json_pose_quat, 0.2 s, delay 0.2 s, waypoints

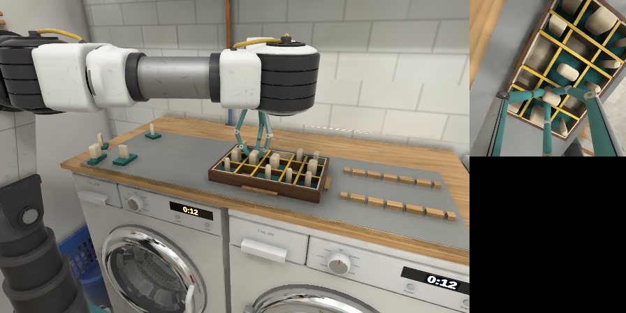R 472 -425 68, -3 0 -100, -100 -1 3, 21, tips 0 -15 198, 16 9 199, -16 8 199. Base. Camera -274 -678 427, 83 36 -43, 39 -92 -2
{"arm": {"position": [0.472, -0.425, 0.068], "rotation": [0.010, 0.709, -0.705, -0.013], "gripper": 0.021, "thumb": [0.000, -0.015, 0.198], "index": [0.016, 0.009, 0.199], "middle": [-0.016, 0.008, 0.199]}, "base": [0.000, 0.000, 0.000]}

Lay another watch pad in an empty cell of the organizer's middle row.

{"arm": {"gripper": 0.036, "thumb": [0.000, -0.024, 0.199], "index": [0.023, 0.013, 0.199], "middle": [-0.023, 0.013, 0.199]}}
